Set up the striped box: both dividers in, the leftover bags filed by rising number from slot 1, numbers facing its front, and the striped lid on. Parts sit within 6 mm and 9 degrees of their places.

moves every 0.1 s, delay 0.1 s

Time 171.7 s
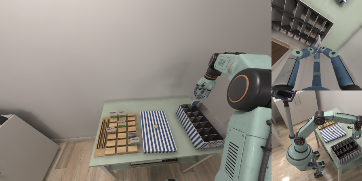C539 R610610364500600498488502599000t500491646i506503646m494504646e574534288

R500516500
R500521500
R500525500
R500529500
R499531500
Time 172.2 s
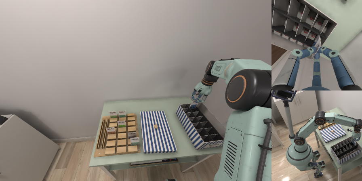C539 R610620364500600500488500599000t500491646i506503646m494504646e575535289

R499531500
R500527500
R500521500
R500517500
R500511500
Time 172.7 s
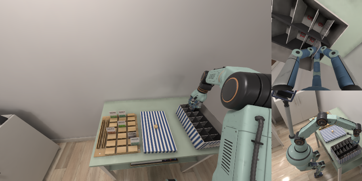C539 R610636364500600500488500599000t500491646i506503646m494504646e576539293

R500507500
R500504500
R500503500
hold
hold
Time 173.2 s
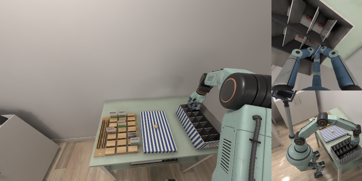C539 R610638364500600500488500599000t500491646i506503646m494504646e576540293

hold
R500499500t500504498i494497497m506497497
R500498500t500501500i499500500m501500500
R500496500t500498500i502501500m498501500
R500493500t500496500i504502500m496502500
R500486500t500489499i510505499m490505499
R499478499t500489500m491505500
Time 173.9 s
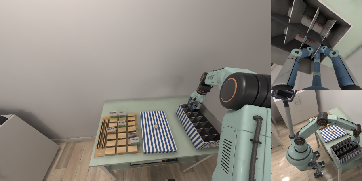C539 R610636364500600500488500599006t500487646i509505647m491506647e576539292

R493467496t500495500i507504500
R483460493
R465468486
R450482479500500500500
R442493476
